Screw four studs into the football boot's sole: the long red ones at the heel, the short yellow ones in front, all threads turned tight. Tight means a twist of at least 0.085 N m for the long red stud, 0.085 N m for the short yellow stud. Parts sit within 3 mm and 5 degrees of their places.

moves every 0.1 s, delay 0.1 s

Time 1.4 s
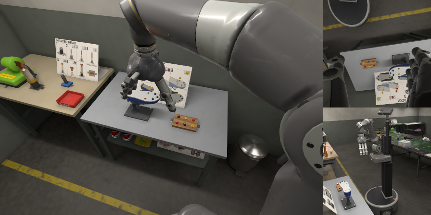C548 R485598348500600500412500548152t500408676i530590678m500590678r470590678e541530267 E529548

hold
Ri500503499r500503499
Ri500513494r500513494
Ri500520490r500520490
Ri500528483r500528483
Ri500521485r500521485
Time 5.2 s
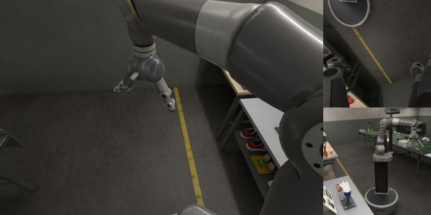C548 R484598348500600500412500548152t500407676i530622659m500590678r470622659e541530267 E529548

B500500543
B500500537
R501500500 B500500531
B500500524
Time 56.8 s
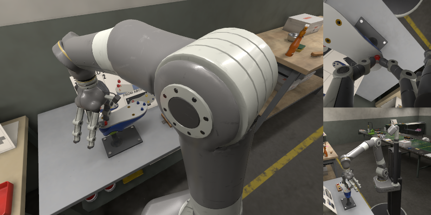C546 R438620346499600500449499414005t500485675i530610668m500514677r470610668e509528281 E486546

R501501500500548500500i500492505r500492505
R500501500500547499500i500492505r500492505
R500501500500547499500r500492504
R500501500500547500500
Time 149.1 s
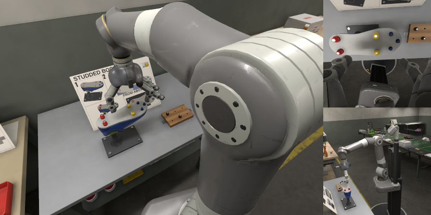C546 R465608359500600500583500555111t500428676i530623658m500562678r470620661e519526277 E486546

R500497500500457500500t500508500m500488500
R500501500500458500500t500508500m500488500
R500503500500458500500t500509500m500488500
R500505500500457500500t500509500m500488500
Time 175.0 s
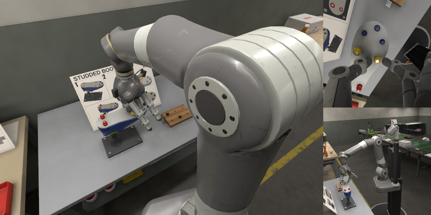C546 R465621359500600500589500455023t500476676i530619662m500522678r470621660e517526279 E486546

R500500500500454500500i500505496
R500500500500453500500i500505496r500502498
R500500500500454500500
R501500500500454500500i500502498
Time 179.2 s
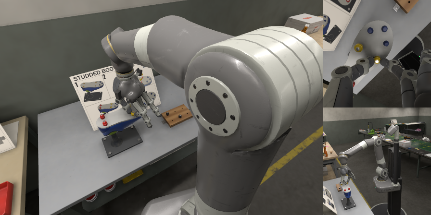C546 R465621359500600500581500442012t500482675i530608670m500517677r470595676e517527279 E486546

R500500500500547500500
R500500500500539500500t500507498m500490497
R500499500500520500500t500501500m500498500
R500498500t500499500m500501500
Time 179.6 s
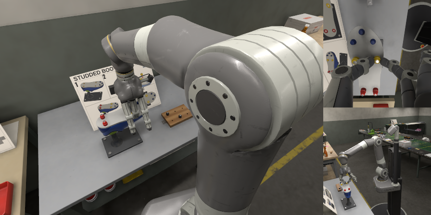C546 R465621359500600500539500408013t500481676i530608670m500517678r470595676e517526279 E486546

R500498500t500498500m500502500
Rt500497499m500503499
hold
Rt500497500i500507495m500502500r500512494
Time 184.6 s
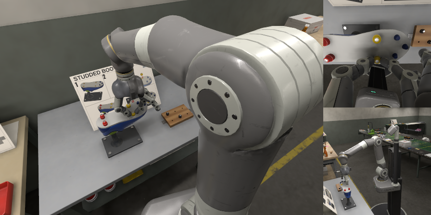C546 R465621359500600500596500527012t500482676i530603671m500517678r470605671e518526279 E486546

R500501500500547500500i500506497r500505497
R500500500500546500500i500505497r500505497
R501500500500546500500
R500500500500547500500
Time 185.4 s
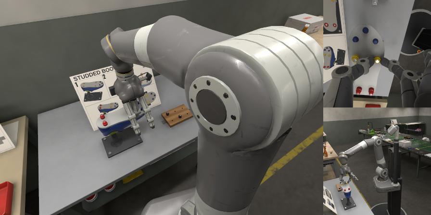C546 R465621359500600500542500409013t500481676i530612667m500518678r470611667e518526279 E486546

R500498500500501500500t500498500i500499501m500502500r500499501
R500499500t500496500m500504500
Rt500495500i500502499r500502499
Ri500507495r500507495
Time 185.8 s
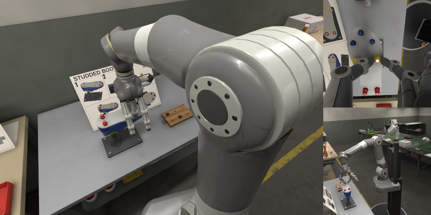C546 R465621359500600500539500408018t500479676i530612667m500520678r470611668e518526279 E486546

R500500500500498500500i500510493r500510492
R500500500500482500500i500509492m500501500r500510492
R500500500500463500500t500499500i500506495r500507494
R500500500500455500500i500505496
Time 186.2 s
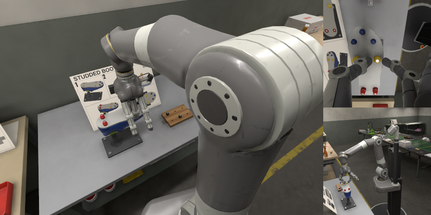C546 R465621359500600500557500418023t500476676i530620661m500522678r470621660e518526279 E486546

R500500500500454500500i500505496r500502498
R500501500500454500500i500503497
R500501500500453500500r500501499
R500500500500453500500
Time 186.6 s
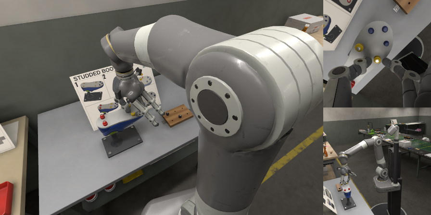C546 R465621359500600500597500476023t500475676i530624658m500522678r470624657e518526279 E486546

R500500500500454500500
R500500500500454500500
R501500500500454500500
R501500500500454500500
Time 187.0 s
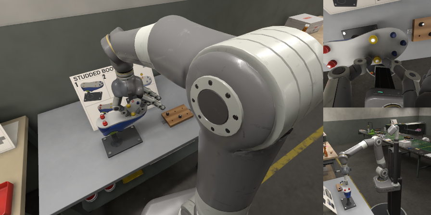C546 R465621359500600500588500547023t500475676i530625657m500522678r470624657e518526279 E486546

R500500500500454500500
R500500500500453500500
R500501500500453500500
R500501500500454500500
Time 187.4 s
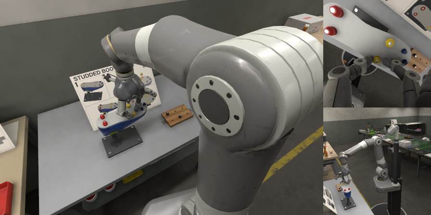C546 R465621359500600500535500594023t500475676i530625657m500522678r470624657e518526279 E486546

R500500500500454500500
R500500500500459500500
R500500500500476500500
hold
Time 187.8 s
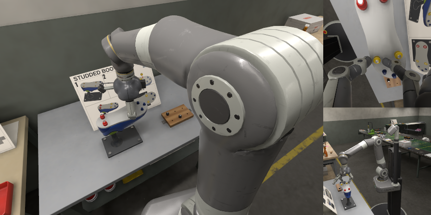C546 R465621359500600500472500596023t500475676i530625657m500522678r470624657e518526279 E486546

hold
Rt500505500m500496500
hold
Rm500496500
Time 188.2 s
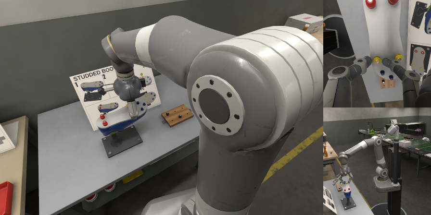C546 R465621359500600500469500595020t500477676i530625657m500521678r470624657e518526279 E486546

Rt500505500m500496500
Rt500499500m500496500
Rt500502499m500497499
Rt500507497i500495505m500490496r500496504
Rt500512495i500493506m500484493r500493506
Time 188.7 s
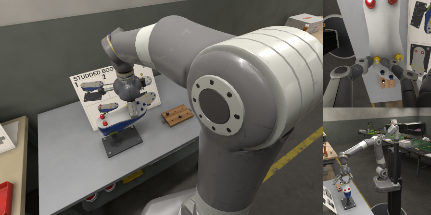C546 R465621359500600500470500595014t500480676i530624658m500517678r470624657e518526279 E486546

R500500500500504500500t500512495i500493506m500483492r500493506
R500500500500522500500t500512496i500492506m500483493r500492506
R500500500500539500500i500492506r500492506
R500500500500545500500i500492506r500492506
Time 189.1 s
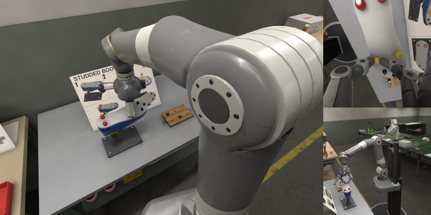C546 R465621359500600500502500600012t500481675i530614666m500516677r470614665e518526279 E486546

R500500500500547500500t500508497i500492505m500488496r500492505
R500500500500547500500t500503499m500494498r500493504
R500500500500546500500i500499500m500495498r500497501
R500500500500546500500m500494498r500502499
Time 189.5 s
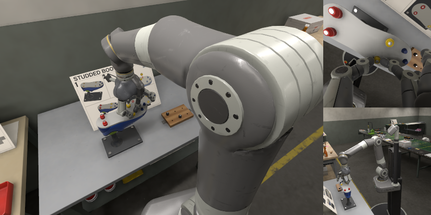C546 R465621359500600500568500574013t500481675i530607670m500517677r470605671e518526279 E486546

R500500500500546500500i500504498r500505497
R500500500500546500500i500504498r500505497
R500500500500547500500i500503498
R500500500500547500500r500502498
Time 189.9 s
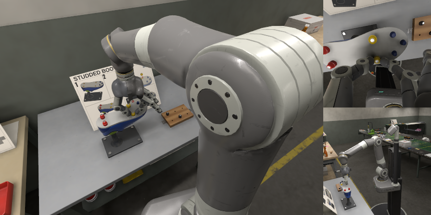C546 R465621359500600500599500510013t500481675i530611668m500517678r470611668e518527279 E486546

R500500500500546500500
R500500500500546500500
R500500500500547500500
R500500500500546500500
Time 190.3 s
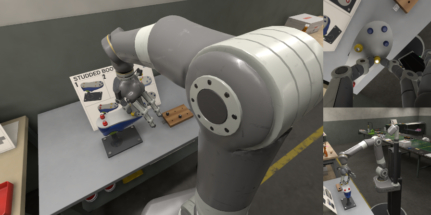C546 R465621359500600500581500441013t500481675i530612667m500517678r470612666e518527279 E486546

R500500500500546500500
R500500500500539500500t500502500m500496499
R500499500500521500500t500501500m500499500
R500498500t500498500m500502500
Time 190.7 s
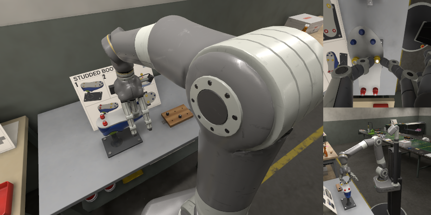C546 R465621359500600500539500408012t500482676i530612667m500517678r470612666e518526279 E486546

Rt500497500m500504500
Rt500495500m500505500
Ri500505497r500505497
Rt500497500i500509494r500508495
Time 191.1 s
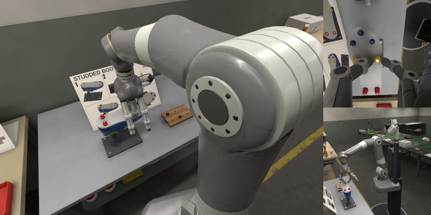C546 R465621359500600500539500408020t500478676i530613666m500521678r470613666e518526279 E486546

R500499500t500499500i500509493m500499500r500509494
R500497500i500506495m500499500r500507494
R500495500i500505496r500504496
R500492500i500504496r500503497
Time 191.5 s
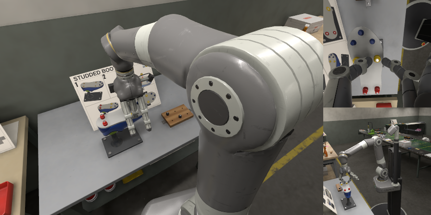C546 R465619359500600500539500408021t500477676i530622660m500521678r470622659e518526279 E486546

R500489500
R500485500i500503497
R501484500500495500500t500499500i500503497m500502500
R501488499500482500500
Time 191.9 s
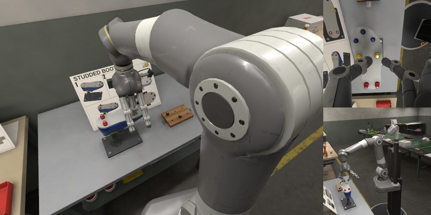C546 R465613359500600500542500409021t500476676i530621660m500521678r470624657e519526277 E486546

R501491499500470500500
R501492498500461499500i500503497
R502492497500455499500
R501493498500454500500i500503497
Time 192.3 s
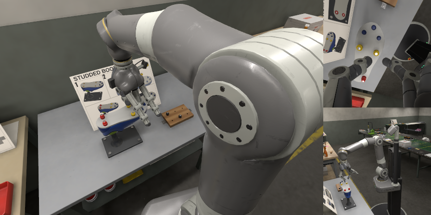C546 R466609358500600500585500447024t500476676i530619662m500523678r470624657e520526276 E486546

R500494501500454500500i500503497
R498496503499454500500i500503497
R496499505499454500500i500503497
R496501507500454500500i500503497
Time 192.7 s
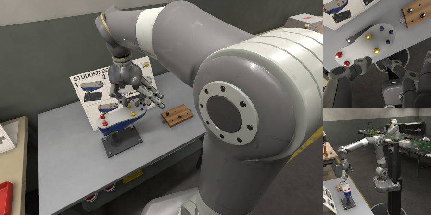C546 R465608359500600500599500516024t500476676i530617663m500523678r470624657e519526277 E486546

R496501508500454500500
R496501507500454500500i500505496
R496502507500454500500
R497503507500454500500i500505496
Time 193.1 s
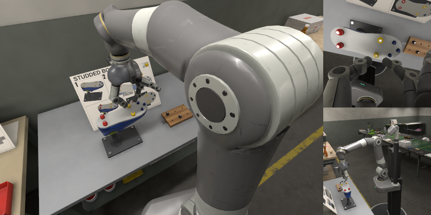C546 R463608362500600500563500577024t500476676i530619662m500523678r470624657e517527281 E486546

R497503507500455501500i500505496
R496503507500454501500i500504496e494501504
R496503506500453500500
R495503505500452500500i500504496
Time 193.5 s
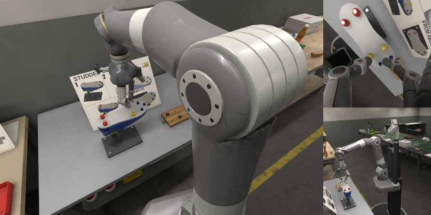C546 R461610365500600500496500600024t500476676i530621660m500523678r470624657e515527283 E486546

R497504507500452500500
R497504507500452500500
R497505506500452500500
R497505506500452500500
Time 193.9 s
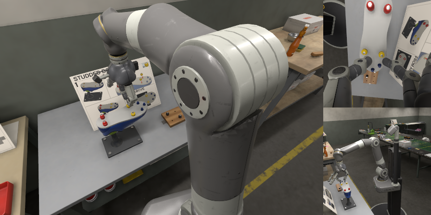C546 R460612368500600500429501570024t500476676i530621660m500523678r470624657e513528287 E486546

R497505506500452500500
R497506505500453500500
R498508503500458500500i500505496
R499508502500464501500
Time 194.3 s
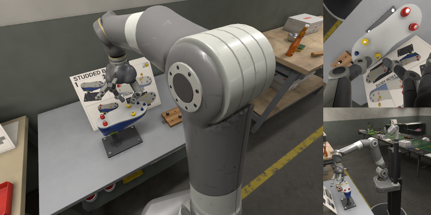C546 R459615370501600500400501507024t500476676i530622659m500523678r470624657e512529289 E486546

R499506501500477501500i500503497
R500502501501492500500
hold
hold
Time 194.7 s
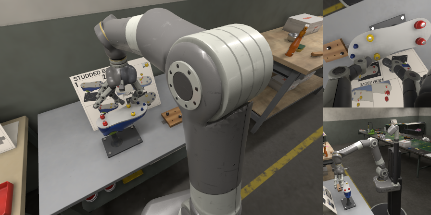C546 R458616371500600500401500485024t500476676i530625656m500523678r470624657e512529290 E486546

R501505500
R502509500
R501509500
R500507500
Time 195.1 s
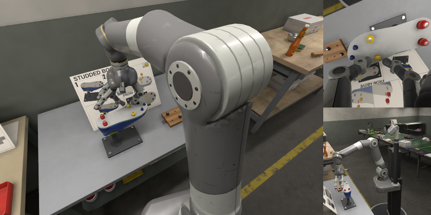C546 R459619371500600500401500486024t500476676i530625656m500523678r470624657e512529290 E486546

R500505500
hold
hold
Rt500504500m500497500
Rm500496500
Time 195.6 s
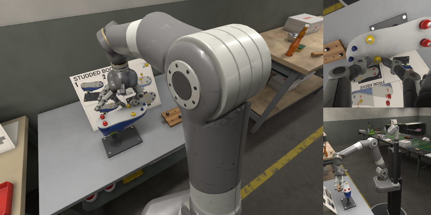C546 R459620371500600500401500486023t500476676i530625656m500522678r470624657e512529290 E486546

Rt500504500
Rt500504500m500496500
Rt500504500m500501500
Rt500504500m500501500
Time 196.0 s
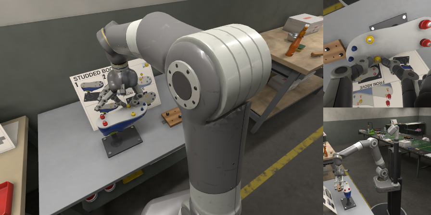C546 R459620371500600500401500486015t500481676i530625656m500520678r470624657e512529290 E486546

Rt500501499i500499501m500496499
R500501500t500505498i500495505m500489497r500496504
Rt500510496i500493506m500482494r500493506
Rt500511495i500493506m500482493r500493506
R501500500500503500500t500512495i500492506m500482493r500492506
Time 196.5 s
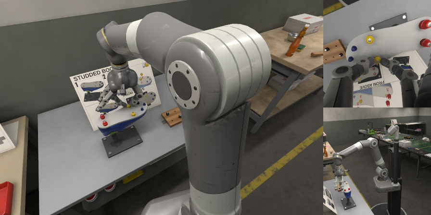C546 R459621371500600500401500486012t500482675i530619662m500517677r470618662e512529290 E486546

R501500500500521500500i500492506r500492506
R500500500500539500500t500509497i500492506m500486495r500492506
R500501500500546500500t500504499i500492505m500491497r500492505
R500501500500547500500t500503499i500497502m500494498r500496502
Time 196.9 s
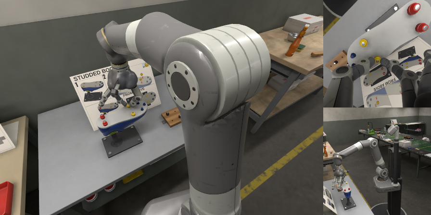C546 R459621371500600500406500535011t500483675i530610669m500518678r470609669e512529290 E486546

R500501500500547500500i500500499r500500499
R500501500500548500500
R501501500500548500500i500503498r500504498
R501501500500547501500
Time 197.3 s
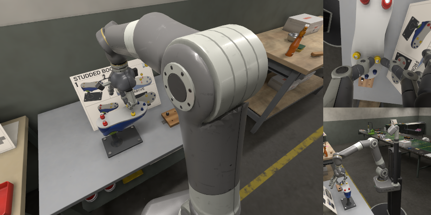C546 R459620371501600500455500589012t500482675i530610668m500518678r470610668e511529290 E486546

R500501501500547501500
R501501501500547500500i500501499r500501499
R500501500500547500500
R500501500500548500500
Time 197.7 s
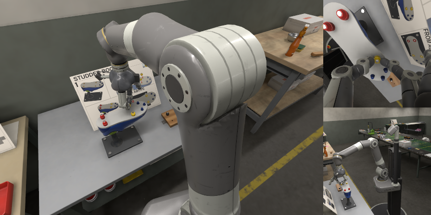C546 R459620371500600500527500596012t500482675i530612667m500517677r470612667e510529289 E486546

R500501501500547500500
R501501501500547500500
R501501500500547500500
R501501501500548500500
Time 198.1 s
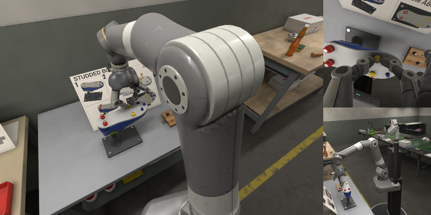C546 R459621370500600500585501553012t500482675i530612666m500517677r470612666e509529289 E486546

R501501501500547499500
R501501501500547499500
R501501501500547500500
R501501501500547500500
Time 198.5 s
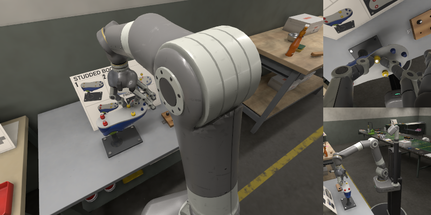C546 R459620371500600500598500482012t500482675i530612666m500517677r470612666e508529288 E486546

R501501501500547499500
R501501500500548499500
R501501500500548500500
R501501501500546500500t500504499m500496499
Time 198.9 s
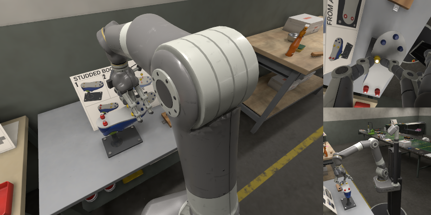C546 R458621370500600500560500420012t500482675i530612666m500517677r470612666e507530287 E486546

R501501501500530499500t500502500m500498500
R501501500500511499500t500499500m500501500
Rt500498500m500502500
Rt500496500m500503500
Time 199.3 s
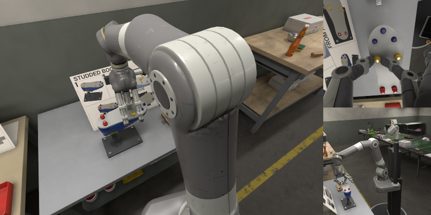C546 R459621371500600500535500406014t500481676i530612666m500518678r470612666e507530287 E486546

Rm500503500
Rt500497500
Ri500501499r500501499
Rt500498500i500506496m500501500r500506496
Ri500509493r500509493
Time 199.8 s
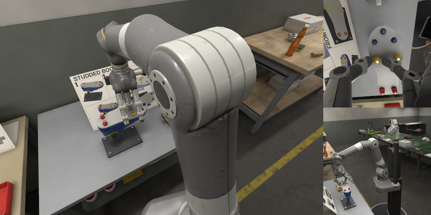C546 R459621371500600500536500407021t500477676i530613666m500521678r470613666e507530287 E486546

Ri500509493m500501500r500509493
Rt500499500i500507495r500506495
Rr500504497
R500500500500499500500i500502498
